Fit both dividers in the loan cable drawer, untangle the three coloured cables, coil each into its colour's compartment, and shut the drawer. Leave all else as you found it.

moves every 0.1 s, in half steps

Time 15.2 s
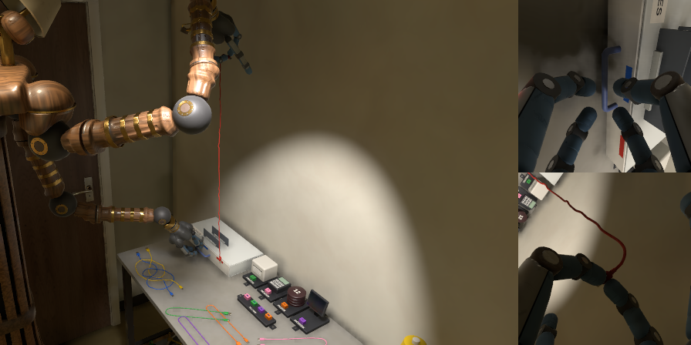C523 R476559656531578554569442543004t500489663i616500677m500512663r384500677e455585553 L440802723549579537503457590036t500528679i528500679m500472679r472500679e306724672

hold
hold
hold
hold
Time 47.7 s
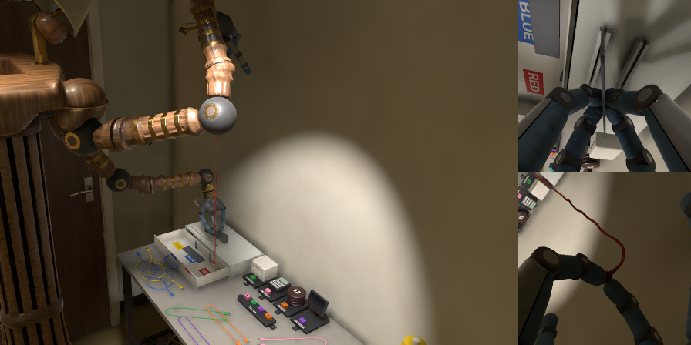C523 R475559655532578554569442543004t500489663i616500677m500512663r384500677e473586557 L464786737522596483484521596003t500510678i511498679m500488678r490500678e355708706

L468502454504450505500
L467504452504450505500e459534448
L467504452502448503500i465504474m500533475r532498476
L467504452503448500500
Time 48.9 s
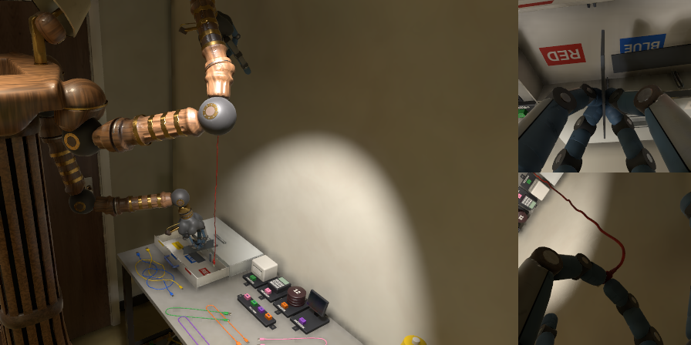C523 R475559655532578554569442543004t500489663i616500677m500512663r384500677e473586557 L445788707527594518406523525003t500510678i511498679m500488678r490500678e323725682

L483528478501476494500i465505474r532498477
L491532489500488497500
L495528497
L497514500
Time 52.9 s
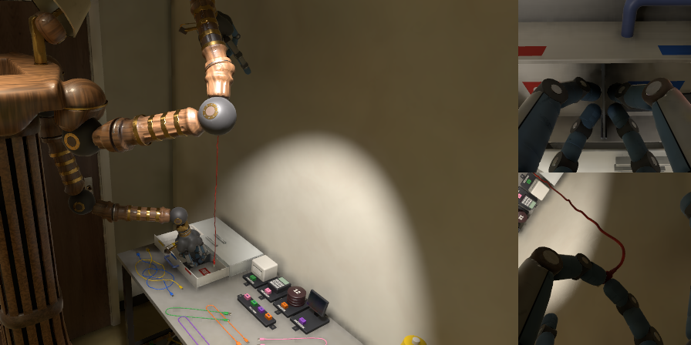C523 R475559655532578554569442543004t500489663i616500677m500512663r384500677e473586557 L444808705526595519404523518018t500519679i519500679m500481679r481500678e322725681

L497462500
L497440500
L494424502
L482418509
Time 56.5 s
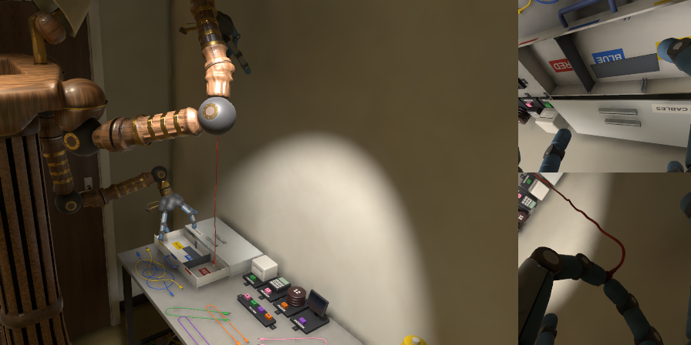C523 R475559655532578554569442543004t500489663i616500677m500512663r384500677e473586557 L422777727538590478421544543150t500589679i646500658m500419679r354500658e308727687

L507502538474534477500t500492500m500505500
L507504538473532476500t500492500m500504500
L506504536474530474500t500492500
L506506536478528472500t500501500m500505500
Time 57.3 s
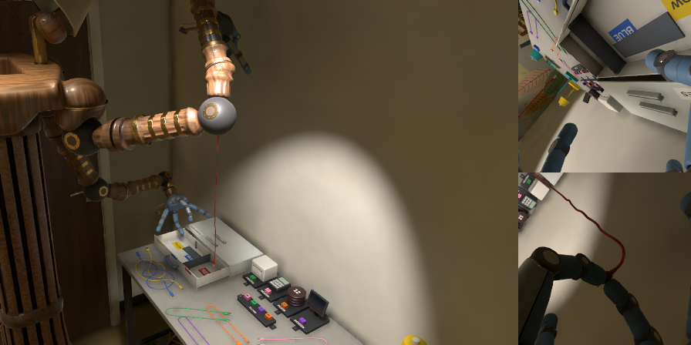C523 R475559655532578554569442543004t500489663i616500677m500512663r384500677e473586557 L427782740549557434466582546126t500576679i646500658m500430679r355500658e332720704

L505538506t500499500m500496500
L501524504m500498500
L498508501
L497500500503500500500
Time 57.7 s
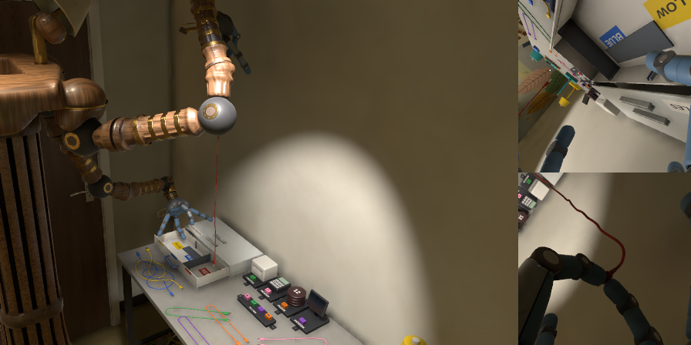C523 R475559655532578554569442543004t500489663i616500677m500512663r384500677e473586557 L428788742549556434466583545129t500575679i646500658m500426679r354500657e334718707

hold
hold
L497512502501500502500t500494500m500506500
L497524502502500503500t500489500m500511500
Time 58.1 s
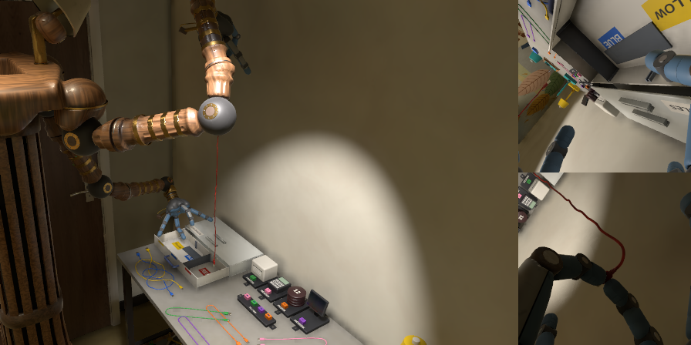C523 R475559655532578554569442543004t500489663i616500677m500512663r384500677e473586557 L428789742548558434466582546127t500574679i646500658m500426679r354500657e334718708

L497526500504500502500t500488500m500512500
L497526500504500502500t500498500m500504500r501500501
L496526501504500502500t500489498i496500503m500516497r505500504
L496526501504498502500t500496500i500501500m500504500r501500500
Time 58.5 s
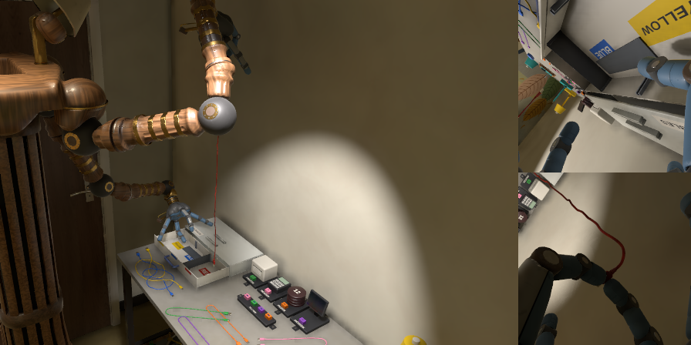C523 R475559655532578554569442543004t500489663i616500677m500512663r384500677e473586557 L428795742547560435465580548105t500563678i645500658m500438678r355500658e335717709

L497524500t500491499i498500501m500512498r502500502
L499520498500500500500t500501501i502500498m500497501r497500498
L500514497498500497500t500502501m500497501
L500510497495500497500
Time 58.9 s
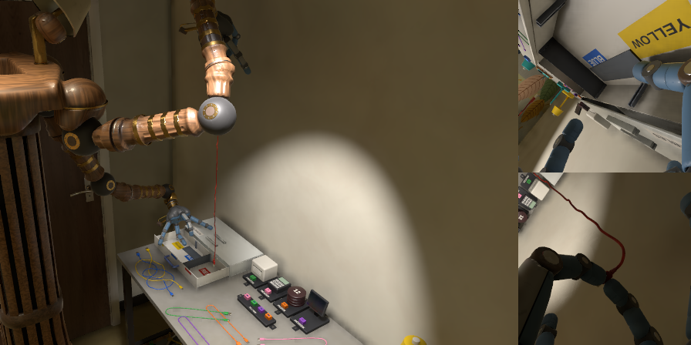C523 R475559655532578554569442543004t500489663i616500677m500512663r384500677e473586557 L429800741548560435465580548096t500558679i645500658m500443678r354500658e337716711

L502504496489500493500
L505496496487500490500
L505496493492500493500
L504498492
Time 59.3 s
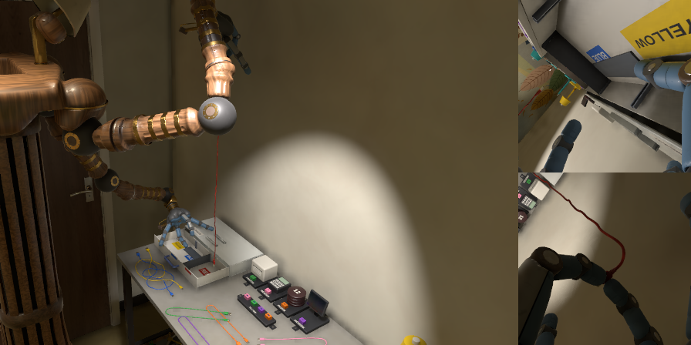C523 R475559655532578554569442543004t500489663i616500677m500512663r384500677e473586557 L430801740551552431469586542099t500560679i645500658m500441679r355500658e339713715

L504498492
L504498492
hold
hold
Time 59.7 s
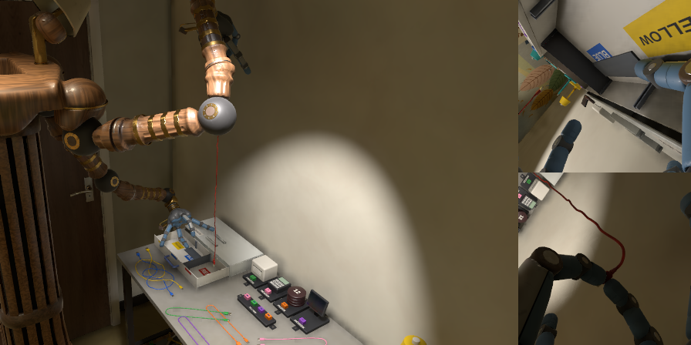C523 R475559655532578555569442543004t500489663i616500677m500512663r384500677e473586557 L431801739551552431469585542100t500560679i645500658m500441679r355500658e340714714

L499498498497500500500
hold
Lt500499500
hold
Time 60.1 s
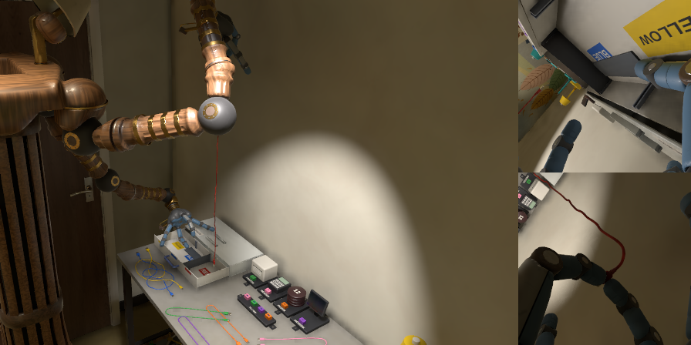C523 R475559655532578554569442543004t500489663i616500677m500512663r384500677e473586557 L432801739551552431469586542100t500560679i645500658m500441679r355500658e340713715

L498496497500500500500
L499494496
L499490496503500500500t500498499
L499488496503500500500
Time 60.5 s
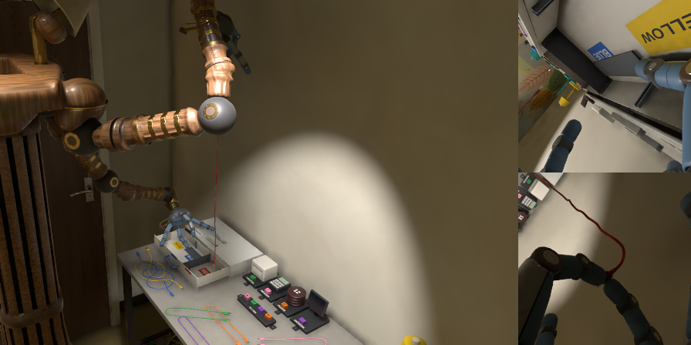C523 R475559655532578554569442543004t500489663i616500677m500512663r384500677e473586557 L432800739550553432468585543100t500561679i645500658m500441679r355500658e339714713

L499488496501500502500
L499488496501500502500t500498500
L501486494504500502500
L501484494504500502500t500498500
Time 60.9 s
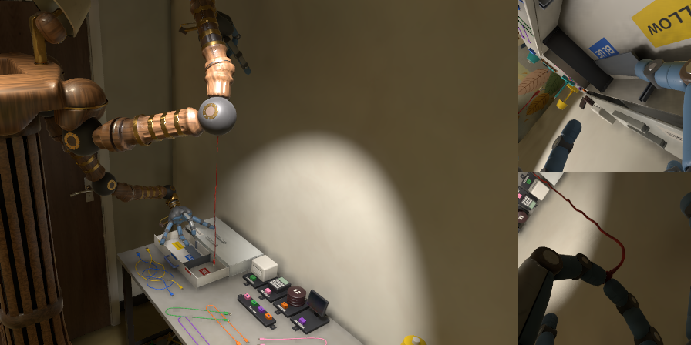C523 R475559655532578554569442543004t500489663i616500677m500512663r384500677e473586557 L432797738549557434467583546100t500560679i645500658m500441679r355500658e337716710

hold
L498496497t500498500
hold
hold
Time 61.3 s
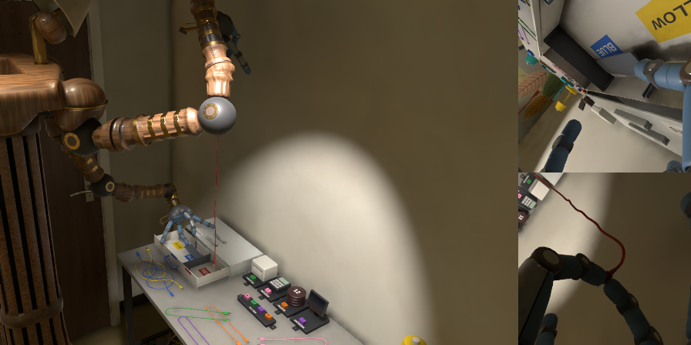C523 R475559655532578554569442543004t500489663i616500677m500512663r384500677e473586557 L432796738549558434466582546099t500560679i645500658m500441679r355500658e337717708

L501492494501500502500t500497500
L504484492505500503500
L504476489507500505500
L506472485507500505500
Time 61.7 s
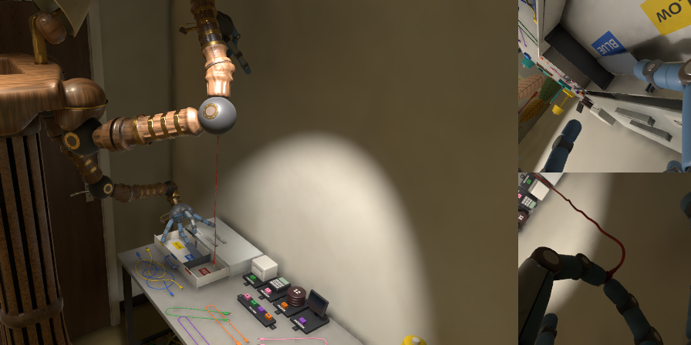C523 R475559655532578554569442543004t500489663i616500677m500512663r384500677e473586557 L433793737547562437463579550099t500559679i645500658m500441679r355500658e335718705

L509468483509500505500
L511468481511500507500t500498500
L513466477509500508500
L516464475511500507500
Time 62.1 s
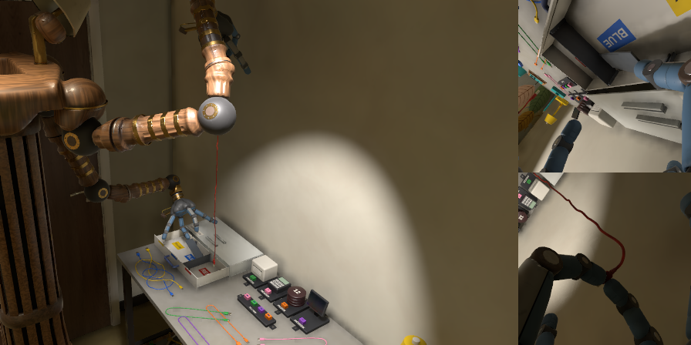C523 R475559655532578554569442543004t500489663i616500677m500512663r384500677e473586557 L435786734543570443458571556099t500560679i645500658m500441679r355500658e332720700

L516466472512502508500
L518468471513502510500
L521466468513500510500
L521468465512500508500
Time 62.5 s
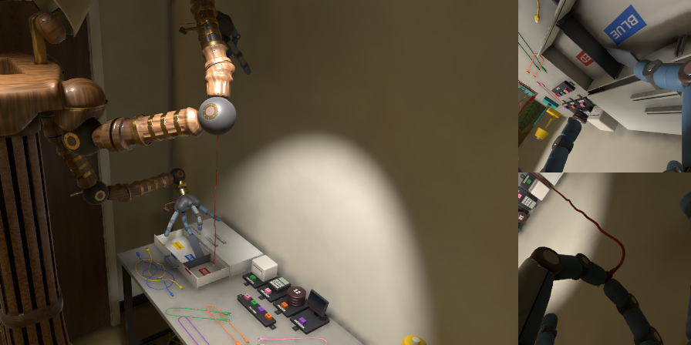C523 R475559655532578554569442543004t500489663i616500677m500512663r384500677e473586557 L439779728536580452453560564098t500559679i645500658m500441679r355500658e332721697

L523472464512500508500
L524476463513500510500
L526478462513500510500
L527480460512502508500t500500499
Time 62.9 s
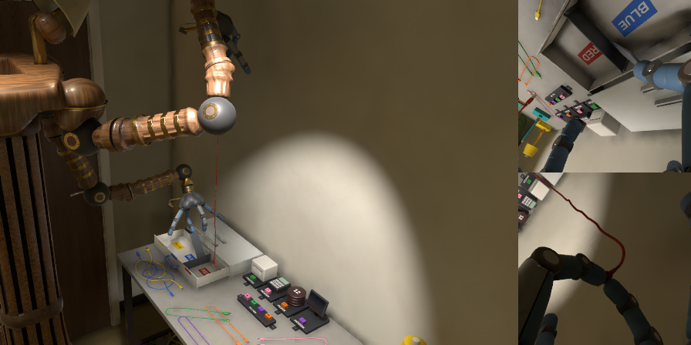C523 R475559655532578554569442543004t500489663i616500677m500512663r384500677e473586557 L445774721529587461448549570098t500558679i645500658m500441679r355500658e335720694

L526484462512502508500e532490485
L524486460513500510500t500501500
L526488462512500508500
L523492464512500508500t500501501
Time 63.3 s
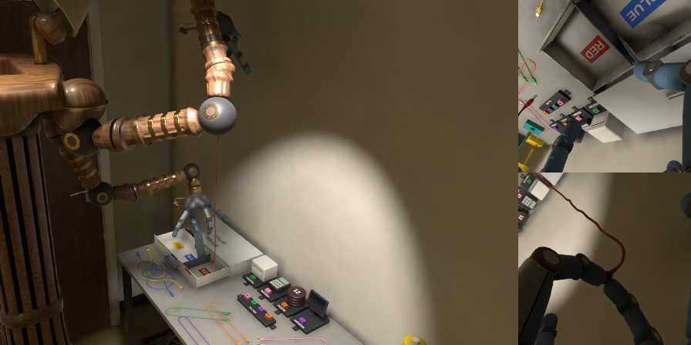C523 R475559655532578554569442543004t500489663i616500677m500512663r384500677e473586557 L451770713522593470445537575098t500559678i645500658m500441679r355500658e341718691

L521496465512500508500
L522498467511500507500t500501501
L519500469511500507500t500502501
L518500471509500505500
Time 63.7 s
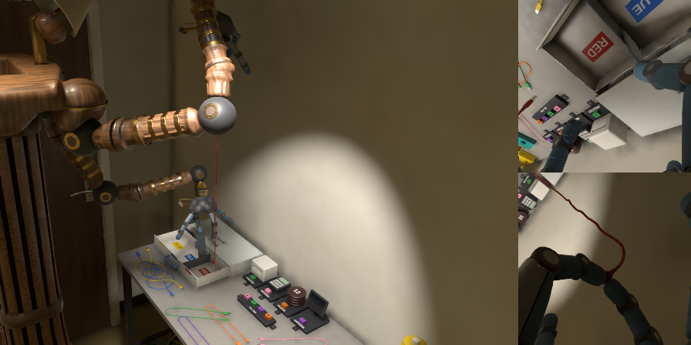C523 R475559655532578554569442543004t500489663i616500677m500512663r384500677e473586557 L456770706515597479443526578098t500559679i645500658m500441679r355500658e346716688

L517502473507500505500
L514504476507500505500
L512504480507500505500
L509504483505500503500
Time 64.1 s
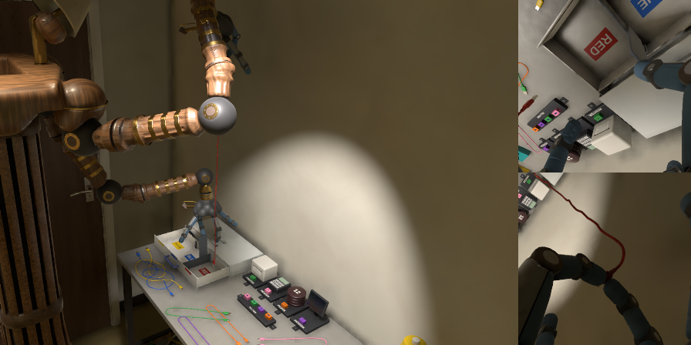C523 R475559655532578554569442543004t500489663i616500677m500512663r384500677e473586557 L460770701510598486441518579099t500560679i645500658m500441679r355500658e351714687

L507504487504500502500
L506502488504500502500
L504504489
L504504492501502502500t500501500
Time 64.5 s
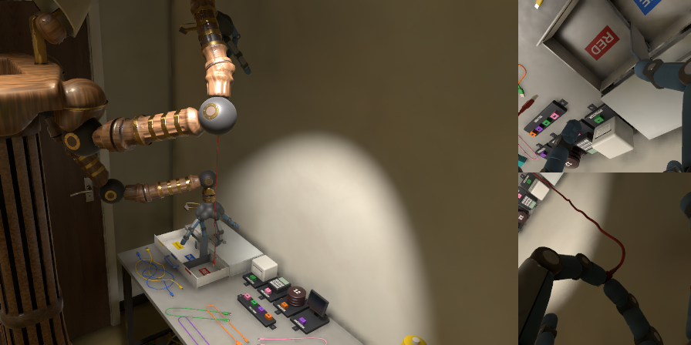C523 R475559655532578554569442543004t500489663i616500677m500512663r384500677e473586557 L462771698508599489441514579099t500560679i645500658m500441679r355500658e354712685

L501504494502500503500
L501502494503500500500
Lt500501500
hold
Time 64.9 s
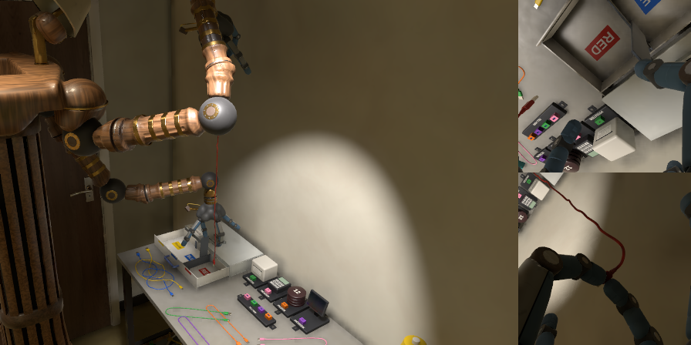C523 R475559655532578554569442543004t500489663i616500677m500512663r384500677e473586557 L463772697507599492441511580100t500560679i645500658m500441679r355500658e355711685

hold
L497500502
hold
hold
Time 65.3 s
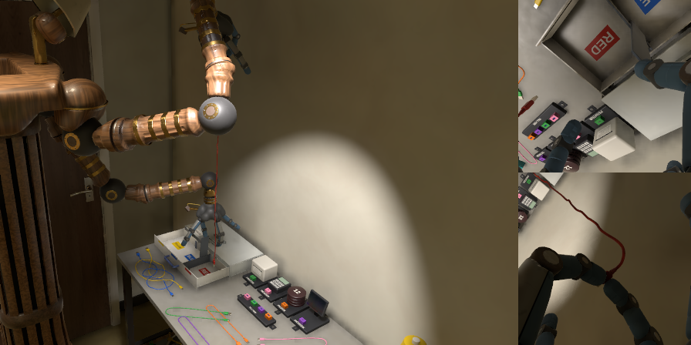C523 R475559655532578554569442543004t500489663i616500677m500512663r384500677e473586557 L463772697507599491441511580099t500560679i645500658m500441679r355500658e355711685

Lt500501500
Lt500501500
L497496500t500501500
L496488501t500500501
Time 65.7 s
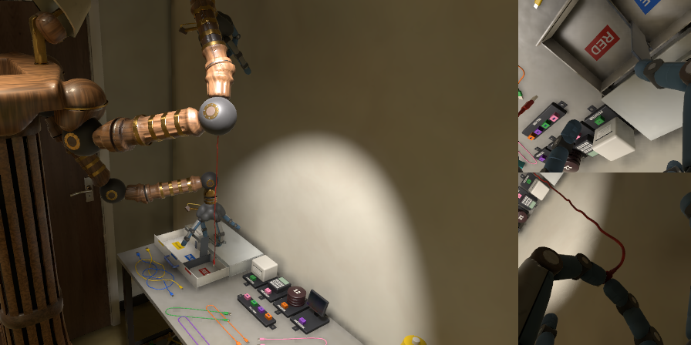C523 R475559655532578554569442543004t500489663i616500677m500512663r384500677e473586557 L463772697507599491441511580100t500561679i645500658m500441679r355500658e355711685

L494478505t500499500
L490470510
L484464518
L478460527
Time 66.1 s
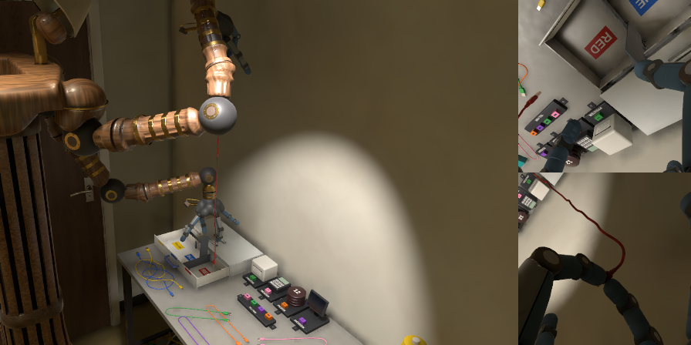C523 R475559655532578555569442543004t500489663i616500677m500512663r384500677e473586557 L461766699507599491441512580099t500560679i645500658m500441679r355500658e354712686

L477464529
L481472521
L487482513
hold
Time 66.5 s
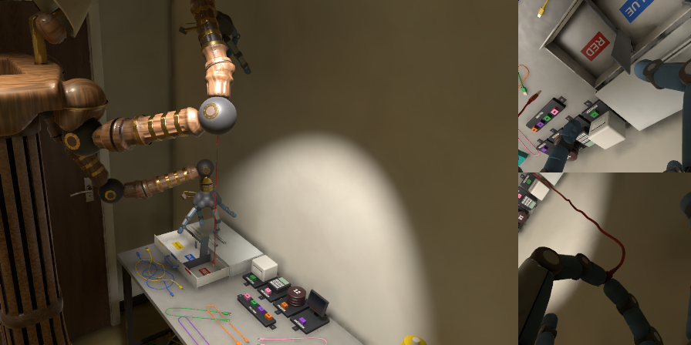C523 R475559655532578554569442543004t500489663i616500677m500512663r384500677e473586557 L458759704507599491441512580099t500560679i645500658m500441679r355500658e353713687

hold
hold
hold
Lt500503501i499500501m500497501r501500501
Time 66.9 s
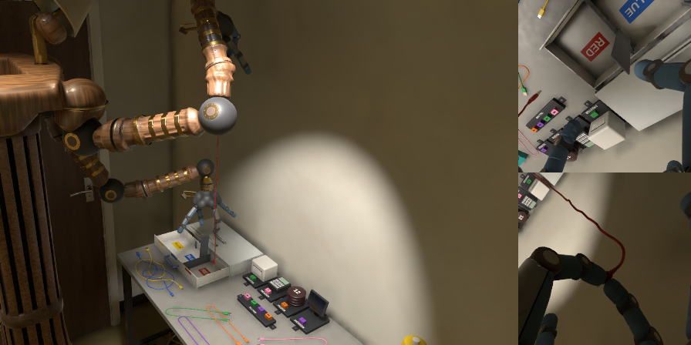C523 R475559655532578554569442543004t500489663i616500677m500512663r384500677e473586557 L458759704507599491441511580099t500560679i645500658m500441679r355500658e353713687

Lt500515503i491500507m500485503r509500507
Lt500534504i478500515m500468503r522500515
Lt500541500i469500518m500457500r528500517
Lt500533497i473500514m500465497r527500513
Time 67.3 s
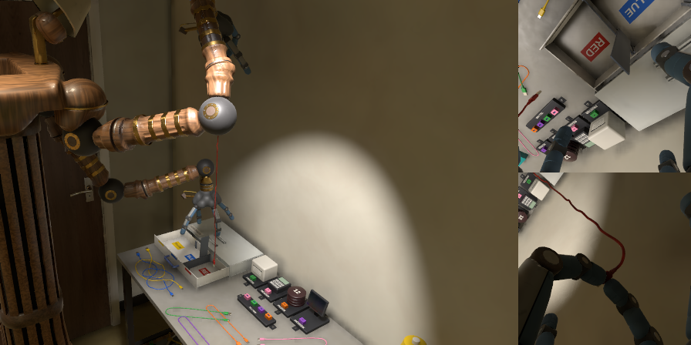C523 R475559655532578554569442543004t500489663i616500677m500512663r384500677e473586557 L458759704507599491441511580160t500591683i626500671m500411683r373500672e353713687

Lt500518496m500479496
Lt500508497
Lt500503499
hold
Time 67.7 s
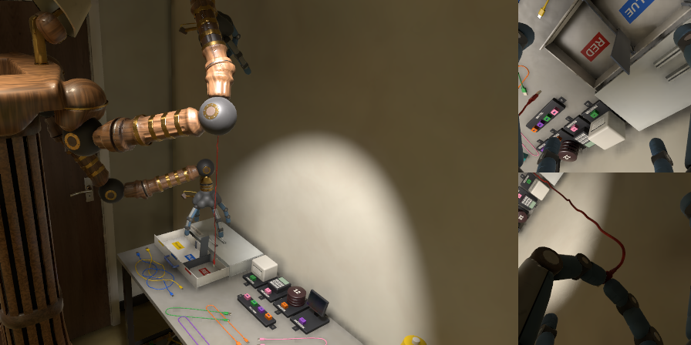C523 R475559655532578554569442543004t500489663i616500677m500512663r384500677e473586557 L458759704507599491441511580195t500610679i610500678m500391679r390500678e353713687

hold
L493498501502506499500t500491500i493500501m500505500r507500501
L492498499505512496500t500487500i488500501m500511500r513500501
L492498499506518495500t500488500i487500500m500512500r513500500
